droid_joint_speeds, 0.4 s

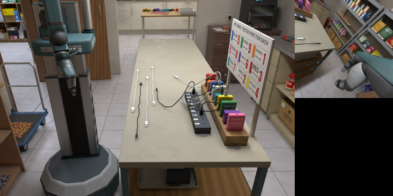R joints -18 26 142 -25 0, 444 139 185, 0 0 -100, 95 31 0, 18, tips 15 24 124, 15 70 125, 6 43 75. Torso joints 800. Base. Camera 1443 372 639, -89 8 -45, 10 99 -1

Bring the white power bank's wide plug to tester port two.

[0.00, 0.00, 0.01, 0.00, 0.00, 0.81, 0.000, 0.000, 0.000, 0.000, 0.000, 0.000, 0.000, 0.000, 0.000, 0.000, 0.048, 0.004, 0.439]
